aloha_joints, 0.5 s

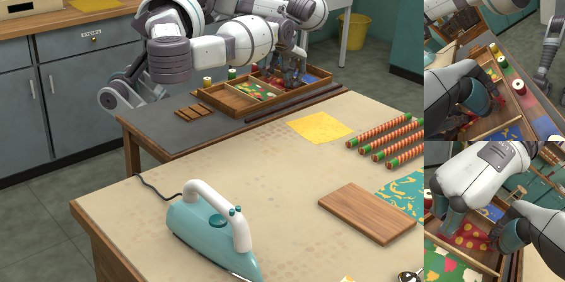R joints -31 109 71 137 92 -50 8, 540 -160 38, 0 0 -100, 52 85 0, 0, tips 21 48 154, 32 62 155, 6 61 155. L joints 111 25 -67 123 106 -82 -27, 447 -98 46, -2 6 -100, 58 81 4, 10, tips 22 -43 153, 30 -73 155, 6 -73 154. Torso joints 273. Base. Camera 762 -1879 808, -25 82 -51, 96 29 0
[1.929, 0.434, -1.163, 2.151, 1.852, -1.436, -0.480, 0.08, 0.022, -0.043, 0.153, 0.030, -0.073, 0.155, 0.006, -0.073, 0.154, -0.541, 1.901, 1.248, 2.395, 1.609, -0.875, 0.144, 0.00, 0.021, 0.048, 0.154, 0.032, 0.062, 0.155, 0.006, 0.061, 0.155, 0.273, 0.000, 0.000, 0.000]

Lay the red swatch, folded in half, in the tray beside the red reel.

[1.916, 0.453, -1.140, 2.154, 1.865, -1.418, -0.479, 0.20, 0.022, -0.035, 0.153, 0.030, -0.081, 0.155, 0.006, -0.080, 0.154, -0.521, 1.905, 1.256, 2.392, 1.634, -0.889, 0.144, 0.00, 0.024, 0.074, 0.143, 0.029, 0.046, 0.148, 0.006, 0.053, 0.150, 0.273, 0.000, 0.000, 0.000]
